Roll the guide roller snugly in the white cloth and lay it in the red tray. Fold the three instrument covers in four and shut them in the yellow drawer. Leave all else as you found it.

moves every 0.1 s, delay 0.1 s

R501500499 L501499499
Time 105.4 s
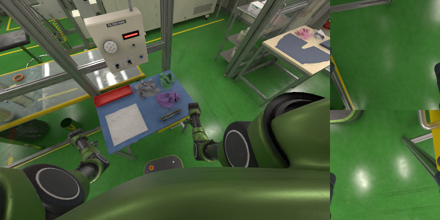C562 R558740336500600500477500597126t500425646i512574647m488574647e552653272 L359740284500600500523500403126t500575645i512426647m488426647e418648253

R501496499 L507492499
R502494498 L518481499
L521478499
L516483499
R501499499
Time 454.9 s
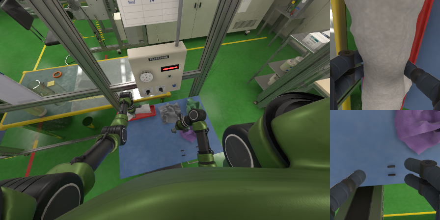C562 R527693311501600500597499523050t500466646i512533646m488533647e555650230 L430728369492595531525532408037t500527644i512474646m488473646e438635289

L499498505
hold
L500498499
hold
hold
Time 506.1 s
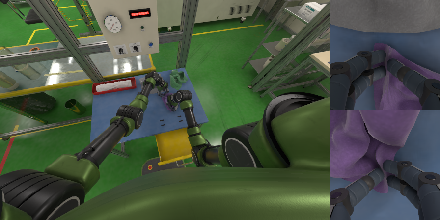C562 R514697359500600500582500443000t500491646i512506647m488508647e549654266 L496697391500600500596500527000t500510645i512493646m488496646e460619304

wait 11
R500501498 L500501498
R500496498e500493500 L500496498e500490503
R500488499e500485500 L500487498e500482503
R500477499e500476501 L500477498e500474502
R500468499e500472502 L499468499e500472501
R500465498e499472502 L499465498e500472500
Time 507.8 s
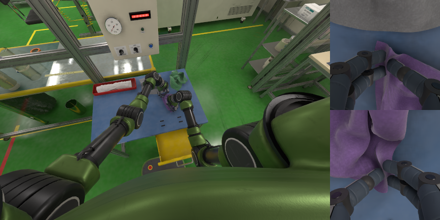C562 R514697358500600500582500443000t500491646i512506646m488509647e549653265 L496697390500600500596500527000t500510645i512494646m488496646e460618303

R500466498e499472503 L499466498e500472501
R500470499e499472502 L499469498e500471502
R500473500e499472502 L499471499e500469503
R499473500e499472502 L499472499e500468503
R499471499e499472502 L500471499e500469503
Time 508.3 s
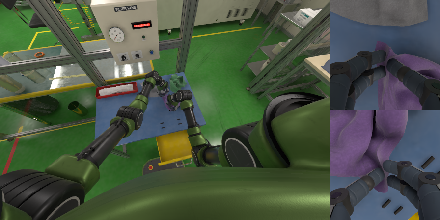C562 R514696358500600500582500443000t500491646i512506646m488509647e549653266 L496696390500600500596500527000t500510645i512494646m488496646e460619303

R499472498e500472502 L500471498e500469503
R500472498e500472501 L500471498e500469503
R500475498e500472501 L499474498e500468504
R500481499e500475501 L499480498e501469505
R499489499
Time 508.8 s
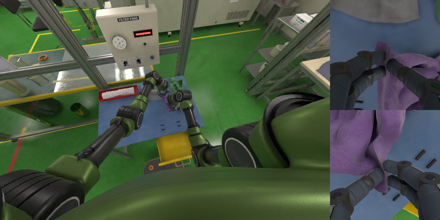C562 R514696358500600500582500443000t500491646i512506646m488509647e549653265 L496696390500600500596500527000t500510645i512494646m488496646e460618304

hold
hold
hold
hold
hold
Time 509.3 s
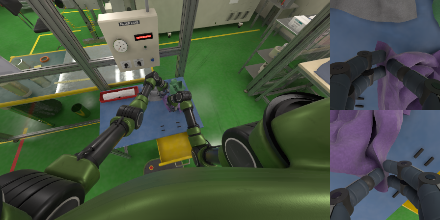C562 R514698358500600500582500443000t500491646i512506646m488509647e549654265 L496698390500600500596500527000t500510645i512494646m488496646e460619304

R497492498501497500500 L491492494501497500500
R493485498503494500500 L482485490502494500500
R490480498504492500500 L475480485503492500500
R488478498504491500500 L472478484504491500500
R488478498504491500500 L472478484504491501500
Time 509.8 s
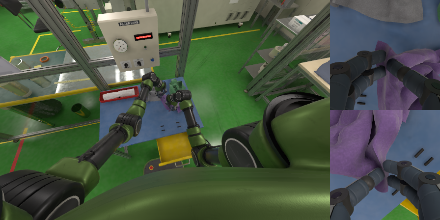C562 R512692358500600503586502449000t500491646i512505646m488509647e549654265 L490692387500600503594499534000t500510645i512494646m488496646e456630294

R488478498504490501500 L473478484504491501500
R489479499504491501500 L473478485504491501500
R490479499504491501500 L473479485504491500500
R490478498504491500500 L473479485504491500500
R489478497504491500500 L473479484504491500500
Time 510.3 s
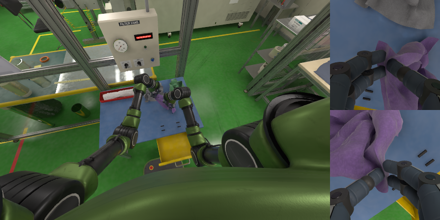C562 R507684358498600509592505462000t500491646i512505646m488509647e549654267 L478684381499600509589497546000t500510645i512494646m488496646e451639283

R488479497504491500500 L473479484504491501500
R487480497504491501500 L474479484504491501500
R485481497504491500500 L473480483504489500500
R483481496505490500500 L473482482505487499500
R480482495505491499500 L473483481505485498500
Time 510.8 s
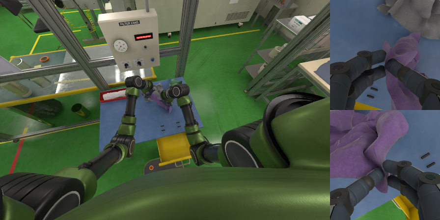C562 R502676358497599515596507475000t500491646i512505646m488508647e547653269 L467675375497599515581494558000t500510645i512494646m488496646e447645273

R479483495506491499500 L473483481506484498500
R478483494505491499500 L473483480505484498500
R478484494505491499500 L473483480506485498500
R478483494505491500500 L473484480506485498500
R478484494506491500500 L473484480506485497500
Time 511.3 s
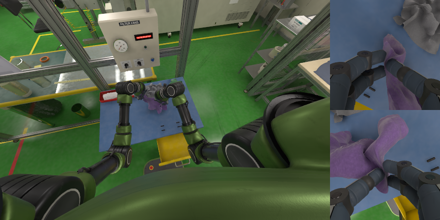C562 R493669356496598522599507488000t500491646i512505646m488509647e545653271 L456669368496597523566485574000t500510644i512494646m488497646e445650262

R478484494506491500500 L473484480505484498500
R478484494506491499500 L473484481505484498500
R478484494505491499500 L474484481505484498500
R478484494505491499500 L474485480506485498500t500477487
R477485494505491499500 L474485479506486498500
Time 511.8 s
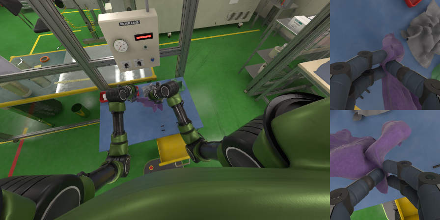C562 R483662354494596529600506501000t500491646i512505646m488508647e543653273 L445662360494596529547477585000t500509644i512494646m488497646e443652252

R477485494505492499500 L473485478505487498500
R477487493505492499500 L474486477504489498500
R477487493504493499500 L474488476504491498500
R477488493504493499500 L475489476504493499500
R476489493503494499500 L474489476504494499500
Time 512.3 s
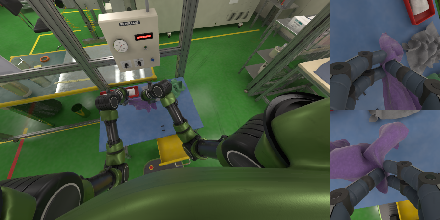C562 R473657352492594534599504513000t500491646i512505646m488508647e539652276 L434657351492594534532470590000t500509644i512494646m488497646e443654242

R476490493504494499500 L475489475504494499500
R476489493504494498500 L475489475504494499500
R476489493504493498500 L475490475503493499500
R478489493504494498500 L476490477503494499500
R485493495 L483493483502495499500
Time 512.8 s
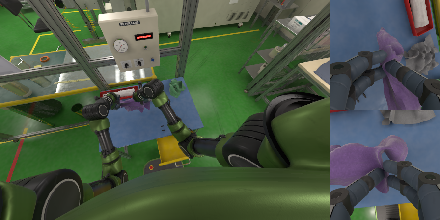C562 R463652350491592539598501522000t500491646i512505646m488508647e533650279 L423653341491592539524464590000t500509644i512494646m488497646e444654234

R493497497501498500500 L491496490
R499499499500499500500
hold
hold
hold
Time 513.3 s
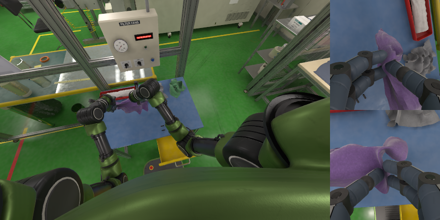C562 R460652349490591539597500524000t500491646i512505646m488508647e532650279 L421652339491592539521463591000t500509644i512494646m488497646e444654232

hold
hold
hold
hold
hold
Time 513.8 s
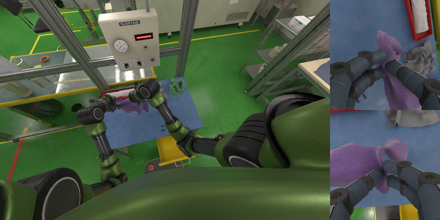C562 R460652349490591539597500524000t500491646i512505646m488508647e532650280 L421652339491592539521463591000t500509644i512494646m488497646e445654232

hold
hold
hold
hold
hold
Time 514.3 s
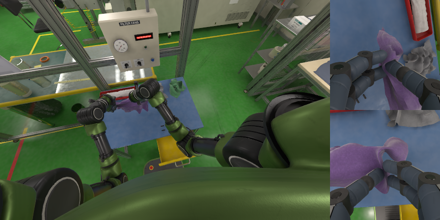C562 R460652349490591539597500524000t500491646i512505646m488508647e532650280 L421652339491592539521463591000t500509644i512494646m488497646e445654232

hold
hold
hold
hold
hold
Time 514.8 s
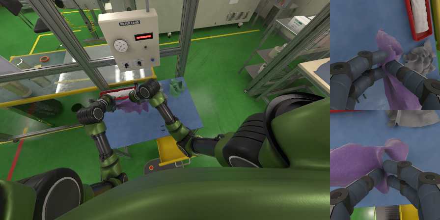C562 R460652349490591539597500524000t500491646i512505646m488508647e532650280 L421652339491592539521463591000t500509644i512494646m488497646e445654232

hold
hold
hold
hold
hold
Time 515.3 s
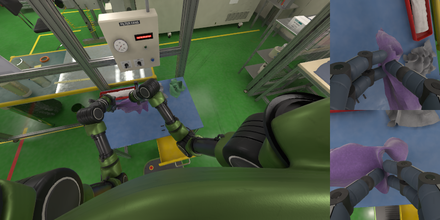C562 R460652349490591539597500524000t500491646i512505646m488508647e532650280 L421652339491592539521463591000t500509644i512494646m488497646e445654232

hold
hold
hold
hold
hold
